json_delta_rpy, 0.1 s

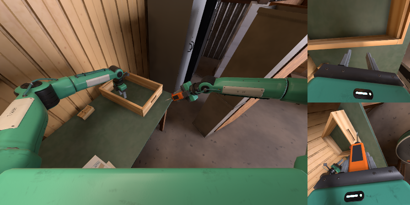R 605 -158 1074, 33 54 -78, -66 -46 -60, 42. L 707 244 983, -1 1 -100, -70 -71 0, 48. Base. Head 0 50. Camera 134 0 1579, 64 0 -77, 0 -100 0

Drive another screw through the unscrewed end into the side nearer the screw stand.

{"right": {"position": {"x": -6.2, "y": -0.7, "z": -6.3}, "rotation": {"roll": -0.3, "pitch": -2.8, "yaw": 3.1}, "grip": 0.29}, "left": {"position": {"x": -0.8, "y": -1.8, "z": -0.6}, "rotation": {"roll": 0.0, "pitch": 0.0, "yaw": 3.8}}}
